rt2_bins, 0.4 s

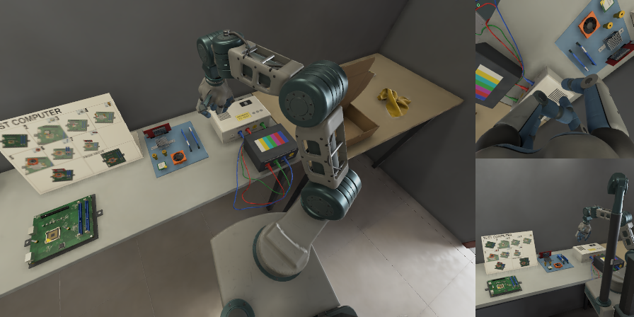R 565 69 239, 21 4 -98, 96 17 22, 0, tips 0 26 123, 30 0 158, 0 26 162, -31 0 157. Base. Camera 8 143 730, 54 -16 -82, -28 -96 0

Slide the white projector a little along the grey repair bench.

0 127 128 129 128 128 128 255 128 123 134 125 128 128 128 135 129 131 128 128 128 128 128
